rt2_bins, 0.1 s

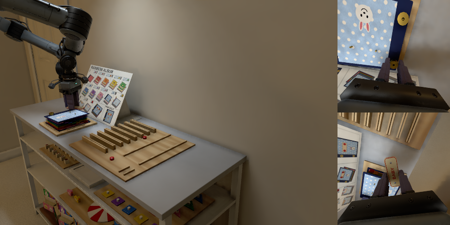R 382 -150 151, 0 0 -100, -87 -50 0, 30. L 458 73 81, 0 0 -100, 0 100 0, 23. Base. Camera -175 -1346 555, 67 66 -34, 70 -71 -1

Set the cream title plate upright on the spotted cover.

0 128 128 128 128 128 128 181 128 128 127 128 128 128 203 128 128 128
